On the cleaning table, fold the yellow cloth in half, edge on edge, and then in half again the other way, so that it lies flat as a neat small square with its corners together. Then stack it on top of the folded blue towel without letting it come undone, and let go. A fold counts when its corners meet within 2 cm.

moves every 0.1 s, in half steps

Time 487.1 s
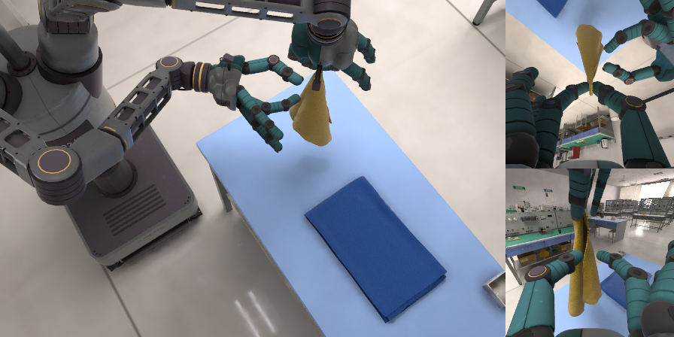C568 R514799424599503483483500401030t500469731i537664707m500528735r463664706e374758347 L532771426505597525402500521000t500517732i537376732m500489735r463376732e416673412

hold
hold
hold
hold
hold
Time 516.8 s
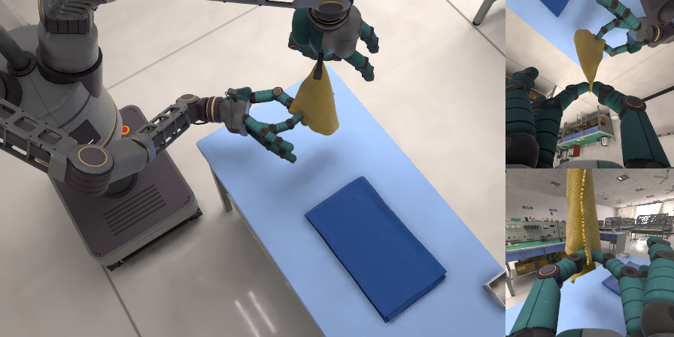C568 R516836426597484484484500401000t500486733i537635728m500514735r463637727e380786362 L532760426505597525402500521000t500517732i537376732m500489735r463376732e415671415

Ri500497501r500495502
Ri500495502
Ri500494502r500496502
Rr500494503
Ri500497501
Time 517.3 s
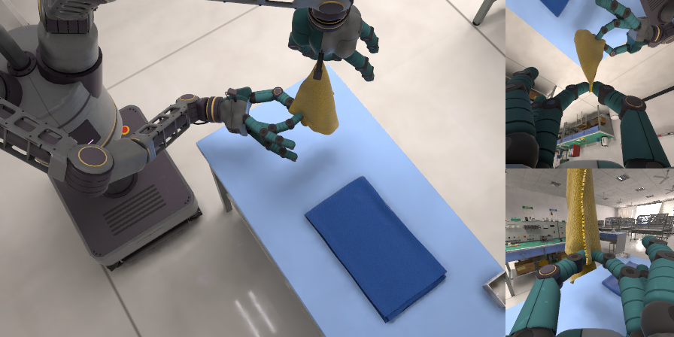C568 R516836426597484484484500401000t500486733i537626731m500514735r463631729e380786362 L532760426505597525402500521000t500517732i537376732m500489735r463376732e415671415

hold
Rr500497501
hold
Rr500498500
Rr500499500
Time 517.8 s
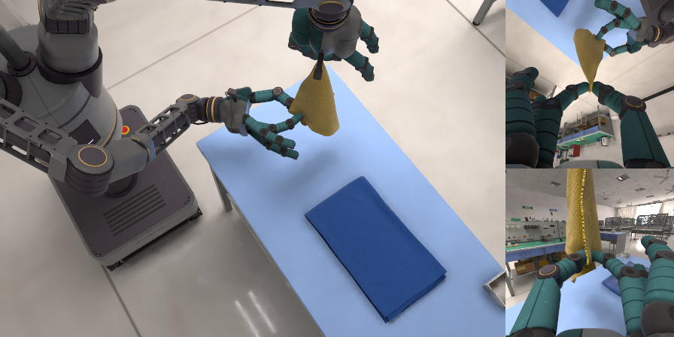C568 R516836426597484484484500401000t500486733i537624732m500514735r463624732e380786362 L532760426505597525402500521000t500517732i537376732m500489735r463376732e415671415

hold
hold
hold
hold
hold
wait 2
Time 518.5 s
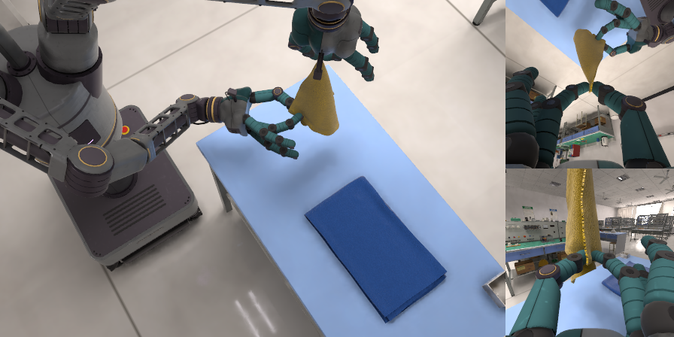C568 R516836426597484484484500401000t500486733i537624732m500514735r463624732e380786362 L532760426505597525402500521000t500517732i537376732m500489735r463376732e415671415

hold
hold
hold
hold
hold
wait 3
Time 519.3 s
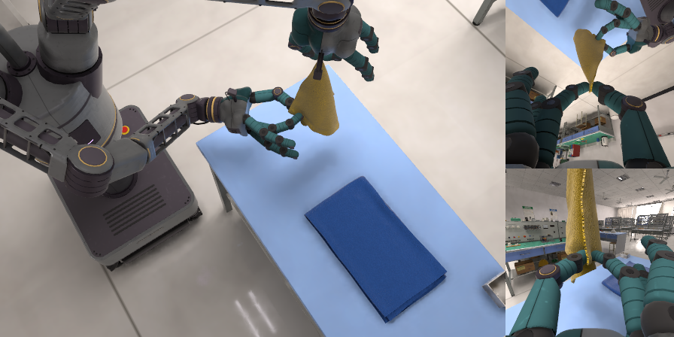C568 R516836426597484484484500401000t500486733i537624732m500514735r463624732e380786362 L532760426505597525402500521000t500517732i537376732m500489735r463376732e415671415

hold
hold
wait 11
R488492500498498504500 L498496508497504499500
R480488498496496509500 L500496516496508500500
R474484494498494513500 L503496521493510500500
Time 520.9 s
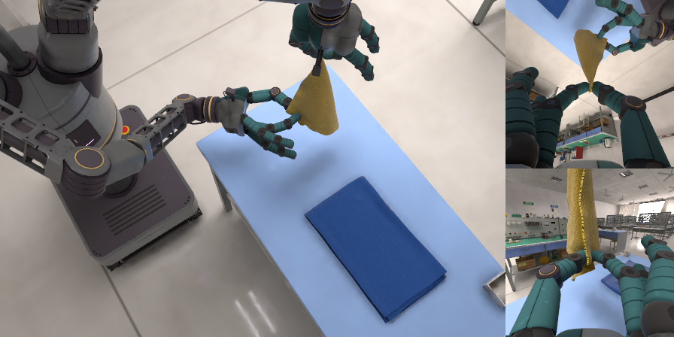C568 R515835426598487486485499401000t500486733i537624732m500514735r463624732e379784359 L532760427506597524403500524000t500517732i537376732m500489735r463376732e415669417

R474484494496492514500m500473488 L503496521491510500500e510494522
R471484494497490515500 L504500523491510500500
R469482495496490516500 L505502525490512499500
R468480493497488518500 L506504527490512499500
R467480494495488519500 L505506529488514500500
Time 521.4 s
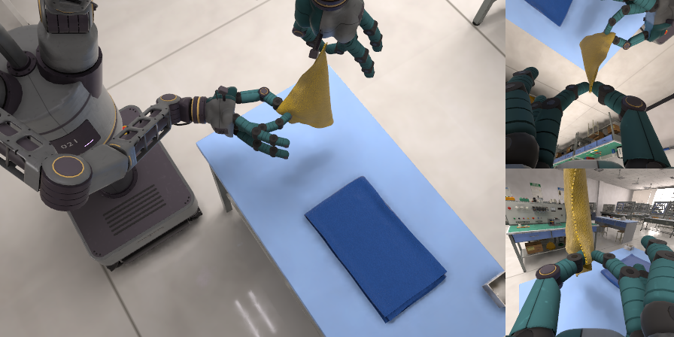C568 R507832424600501494494494400000t500486733i537624732m500514735r463624732e374769347 L535762433507599515406502534000t500517732i537376732m500489735r463376732e417665425

R466480492496488521500 L505510529488514500500
R466482492496488521500 L506512531488514500500
R466480492494486522500 L506514531487516498500
R464480493494486522500 L504518532486516499500
R465480495495486524500 L505520534486516499500
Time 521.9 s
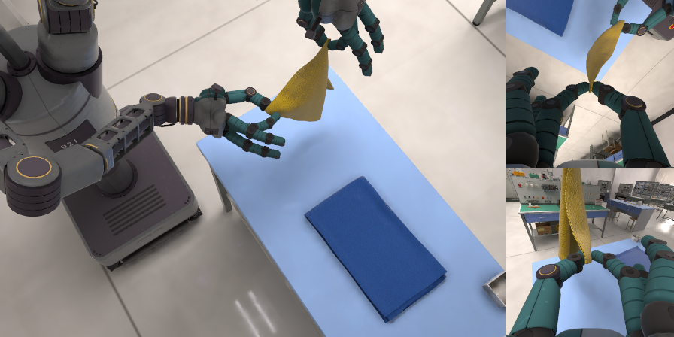C568 R498829423597522506509490401000t500486733i537624732m500514735r463624732e366748338 L538767442507600502413505548000t500517732i537376732m500489735r463376732e420662438

R465480495493486525500 L505524534487516498500
R467480494493486525500 L504530532487516498500
R465480495494486526500 L502532531486516499500
R468480496494484526500 L502534531486516499500
R468480497494484526500 L500538532486516499500e529514527
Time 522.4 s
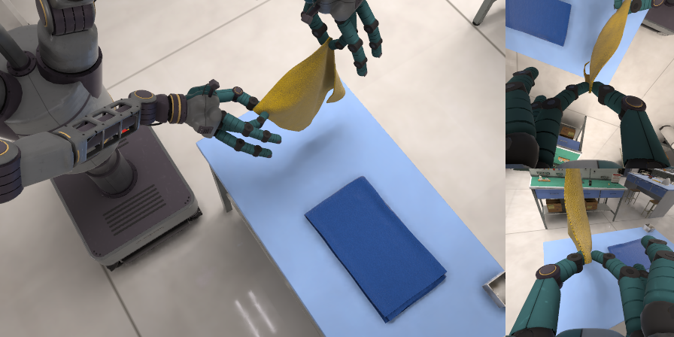C568 R489825422589543517524489403000t500486733i537624732m500514735r463624732e357722336 L540777449505599489422511561000t500517732i537376732m500489735r463376732e426663449

R471482498494486526500 L499542531486516499500
R474482499494486526500 L498544529486516499500
R477482499493486525500 L498546529487514498500
R477482499493486525500 L495548528487514498500
R478484501495488524500 L494548526487514498500
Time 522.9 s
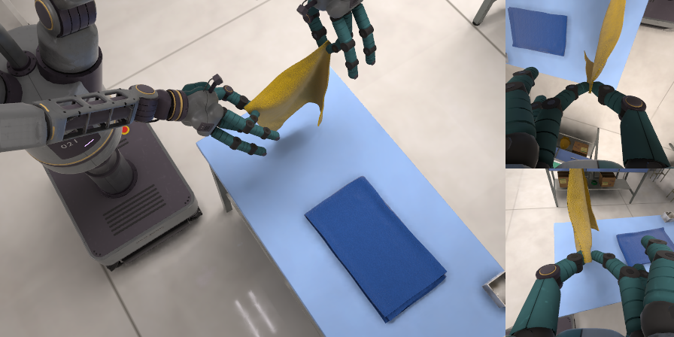C568 R482823422575562525538492408000t500486733i537624732m500514735r463624732e350698346 L540791456502597476432519571000t500517732i537376732m500489735r463376732e434667457

R480484502495488524500 L494548526488514500500
R480488502494488522500 L495548524488514500500
R483488503493488520500 L496548521490512499500
R486490503493490520500 L492544518490512499500e536534507
R488488502493490520500 L489542518490512499500
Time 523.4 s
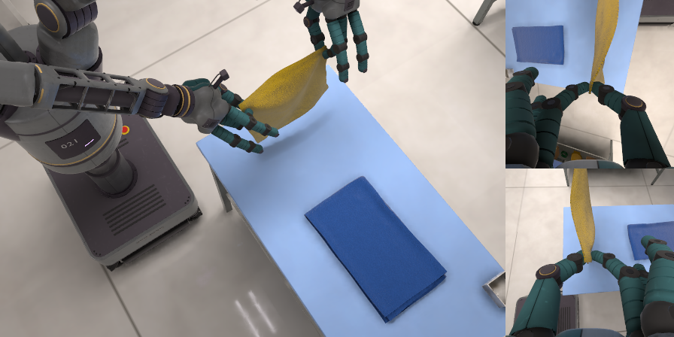C568 R478821423559575531549497413000t500486733i537624732m500514735r463624732e349680365 L539804461497594467442526577000t500517732i537376732m500489735r463376732e443675462

R489492504494492517500 L491540517492510498500
R490492503493492516500 L493538516493508500500
R490496503494494513500 L493536511494508501500
R493494504495494512500 L493530511496506500500
L492514507
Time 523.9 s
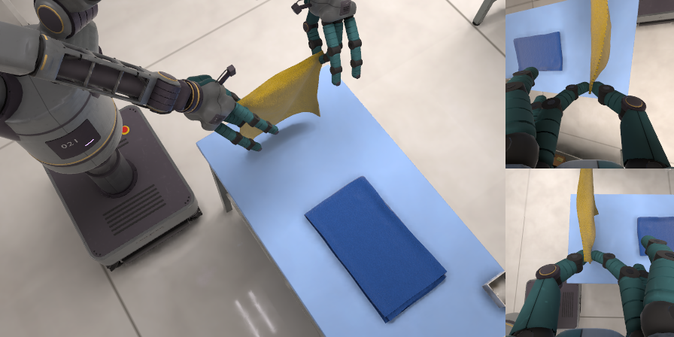C568 R476821424548582532555501417000t500486733i537624732m500514735r463624732e351674382 L538814465494592461448530580000t500517732i537376732m500489735r463376732e450681465

R496496500497500502500 L494500501499500498500
hold
hold
hold
hold
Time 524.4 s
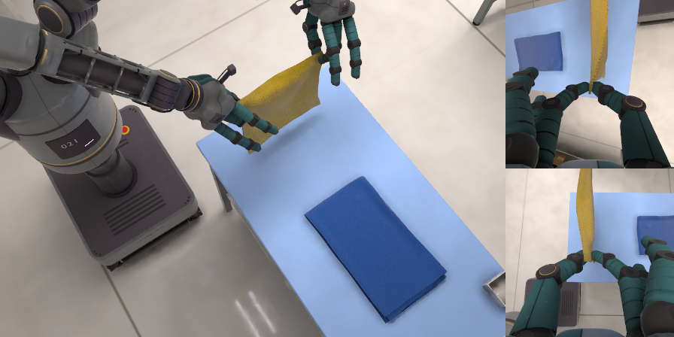C568 R476821423547583531555500417000t500486733i537624732m500514735r463624732e352673385 L538815465495592461448531580000t500517732i537376732m500489735r463376732e449681465

hold
hold
hold
hold
hold
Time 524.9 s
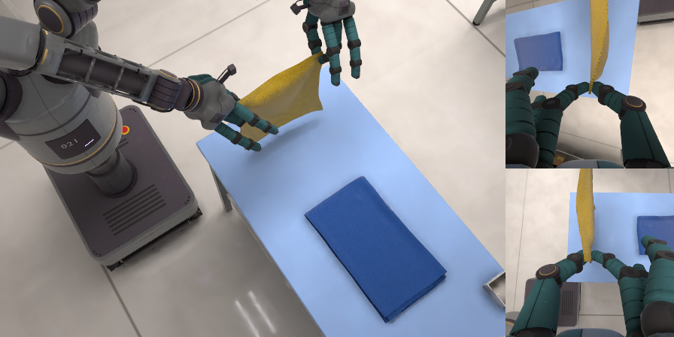C568 R476821423547583531555500417000t500486733i537624732m500514735r463624732e352673385 L538815465495592461448531580000t500517732i537376732m500489735r463376732e449681465

hold
hold
hold
hold
hold
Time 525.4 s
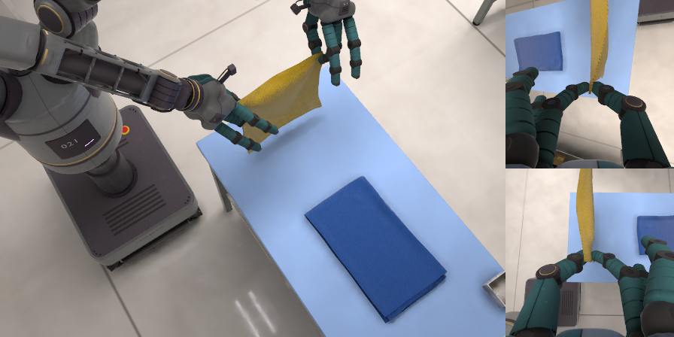C568 R476821423547583531555500417000t500486733i537624732m500514735r463624732e352673385 L538815465495592461448531580000t500517732i537376732m500489735r463376732e449681465

hold
hold
hold
hold
hold
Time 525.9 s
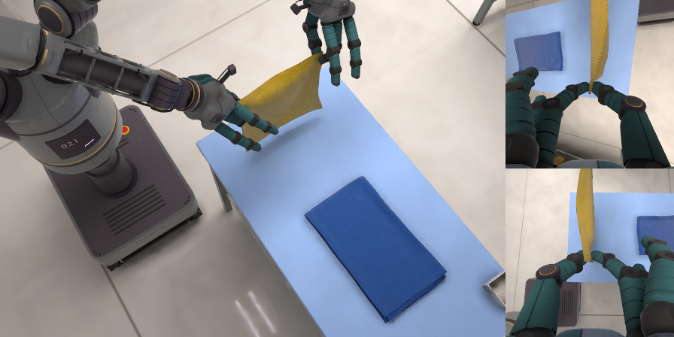C568 R476821423547583531555500417000t500486733i537624732m500514735r463624732e352673385 L538815465495592461448531580000t500517732i537376732m500489735r463376732e449681465

hold
hold
hold
hold
hold
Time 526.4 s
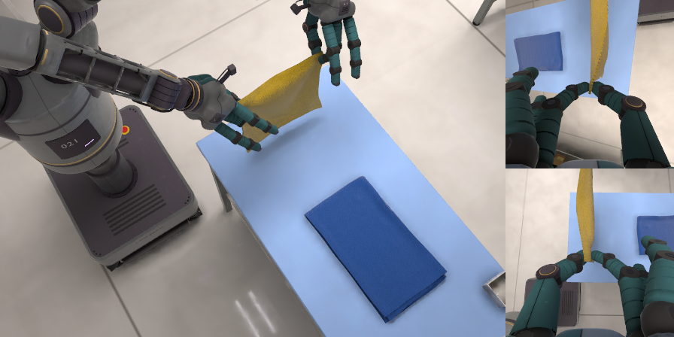C568 R476821423547583531555500417000t500486733i537624732m500514735r463624732e352673385 L538815465495592461448531580000t500517732i537376732m500489735r463376732e449681465

hold
hold
hold
hold
hold
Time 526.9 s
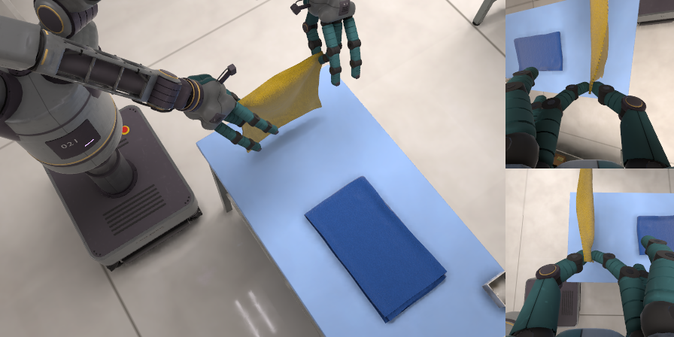C568 R476821423547583531555500417000t500486733i537624732m500514735r463624732e352673385 L538815465495592461448531580000t500517732i537376732m500489735r463376732e449681465

hold
hold
hold
hold
hold
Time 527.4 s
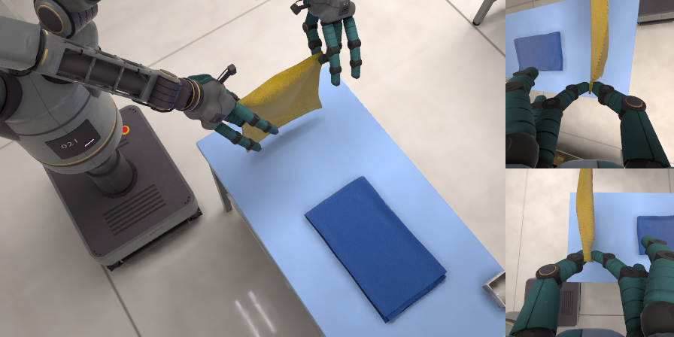C568 R476821423547583531555500417000t500486733i537624732m500514735r463624732e352673385 L538815465495592461448531580000t500517732i537376732m500489735r463376732e449681465

hold
hold
hold
hold
hold
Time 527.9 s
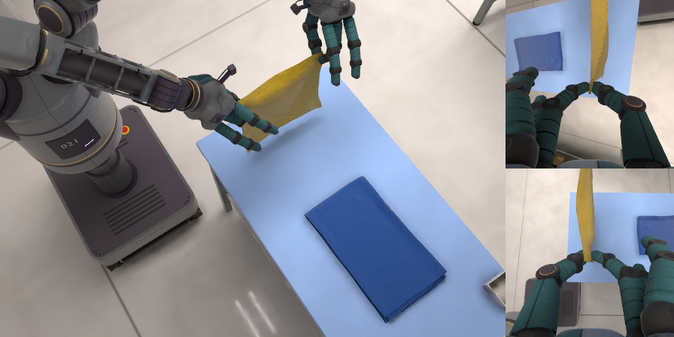C568 R476821424547583531555500417000t500486733i537624732m500514735r463624732e352673385 L538815465495592461448531580000t500517732i537376732m500489735r463376732e449681465

hold
hold
hold
hold
hold
hold
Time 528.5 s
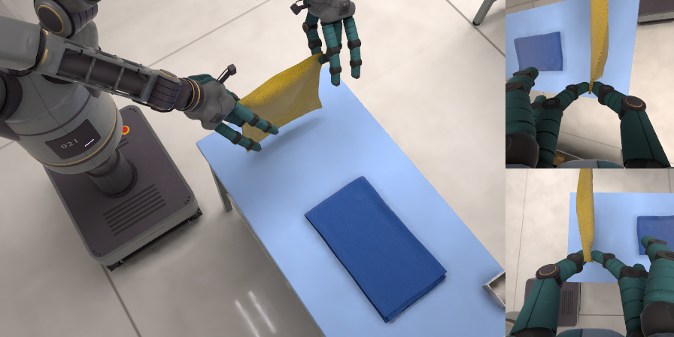C568 R476821423547583531555500417000t500486733i537624732m500514735r463624732e352673385 L538815465495592461448531580000t500517732i537376732m500489735r463376732e449681465

R495510499 L497508499
R493522495 L497522499
R494532490 L500532496
R497532483 L506532490
R505534476 L510534478e528536480
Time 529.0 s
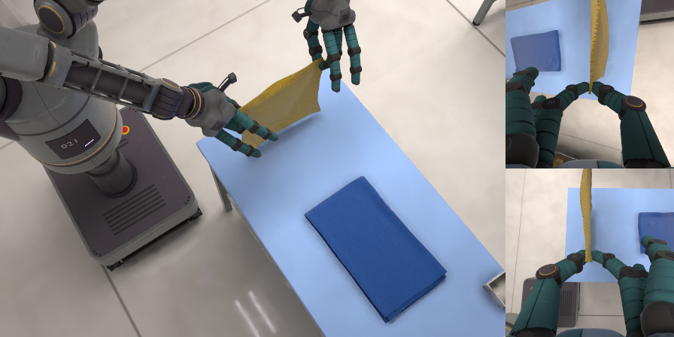C568 R475828421547583531555500417000t500486733i537624732m500514735r463624732e354677381 L539822463494592461448531580000t500517732i537376732m500489735r463376732e453685464

R514536471 L515536470
R517540465 L520538466
R520538463 L520538463
R519538464 L520538466
R519538464 L520538466
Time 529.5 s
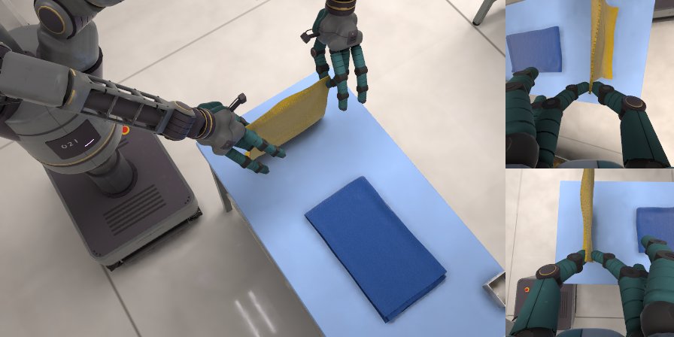C568 R482840412546583531556501417000t500486733i537624732m500514735r463624732e361687374 L546834453494592461448530580000t500517732i537376732m500489735r463376732e459694459

R519536461 L520536463
R521534460 L521534460
R524534457 L525534458501500497500
R525534456 L527534455502500499500e526556469
R526536453 L530534451502500499500
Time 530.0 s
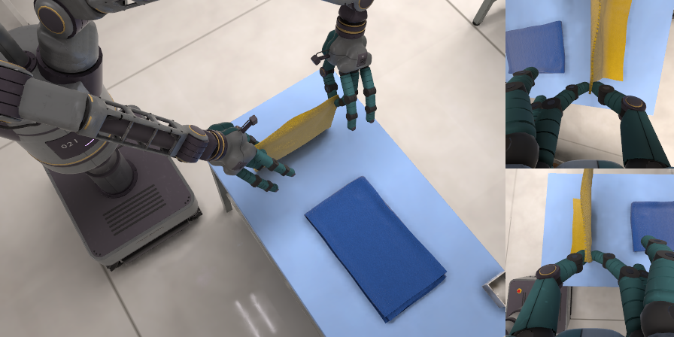C568 R489851401546583532556501417000t500486733i537624732m500514735r463624732e367698368 L553845442493592462448529580000t500517732i537376732m500489735r463376732e465705453

R529534449 L529534449502500499500
R529530449 L530532451
R527528450 L530530451501500497500
R526528453 L529528454501500497500
R526526453 L528526452501498497500
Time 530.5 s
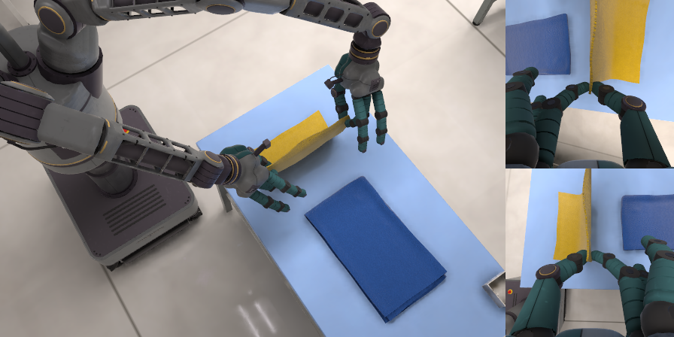C568 R497860387546583532556501417000t500486733i537624732m500514735r463624732e372711363 L562854428491593464448526581000t500517732i537376732m500489735r463376732e470719447

R526522453 L529524454501498497500
R526520453e523548501 L527520455e516566479
R526518453e523550503 L527520455e517568481
R525516458e520552498 L525518456501500497500e517568490
R519514464e514546497 L521514465e514560497
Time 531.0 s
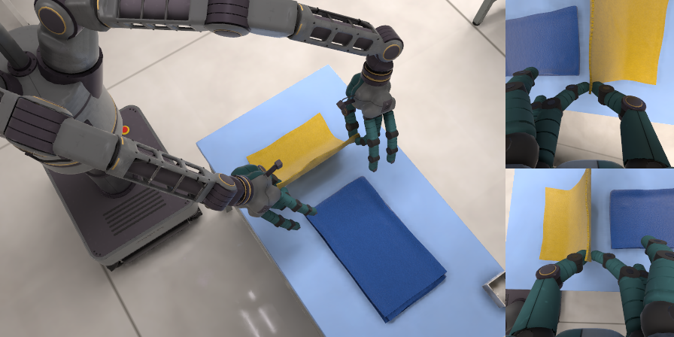C568 R505867375546583532556501417000t500486733i537624732m500514735r463624732e376723361 L570861416491594466448525582000t500517732i537376732m500489735r463376732e473735442

R513508474e512536498 L516508475
R505502485e510524501 L505502488
Re506514503
L497494502
hold
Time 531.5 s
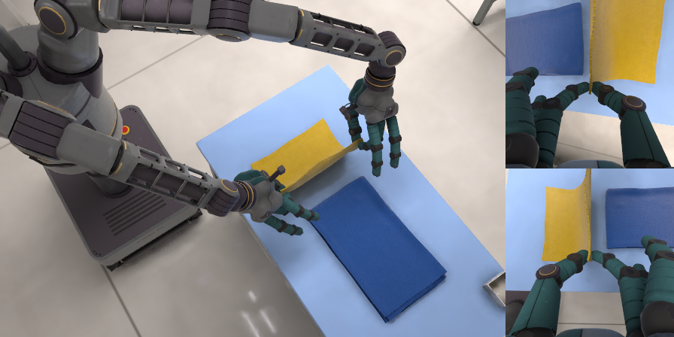C568 R507868372547583531555500417000t500486733i537624732m500514735r463624732e377727361 L572862413492593465448526581000t500517732i537376732m500489735r463376732e474738442

hold
hold
hold
R496494500 L496494500
hold
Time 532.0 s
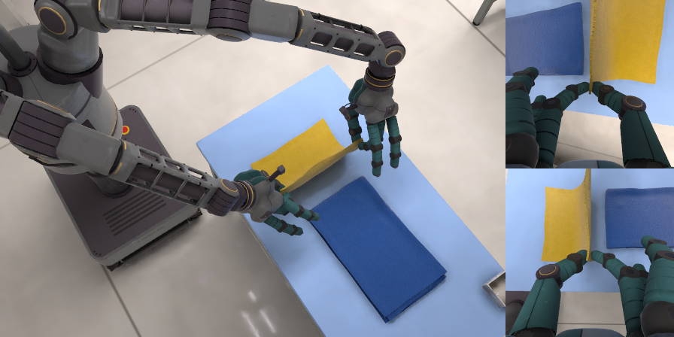C568 R507868372547583531555500417000t500486733i537624732m500514735r463624732e377727361 L572862413492593465448526581000t500517732i537376732m500489735r463376732e474738442

hold
hold
hold
hold
hold
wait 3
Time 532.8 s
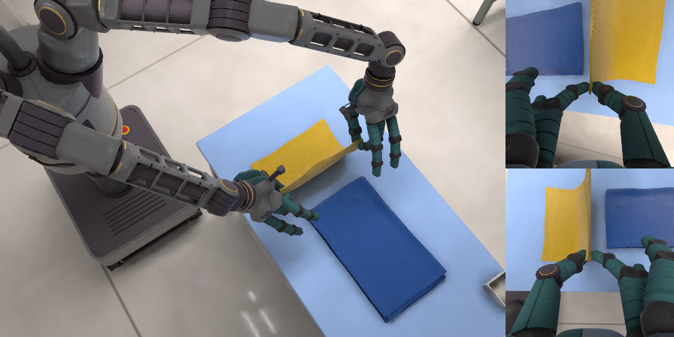C568 R507868372547583531555500417000t500486733i537624732m500514735r463624732e377726361 L572862413492593465448526581000t500517732i537376732m500489735r463376732e474738442

hold
hold
hold
hold
hold
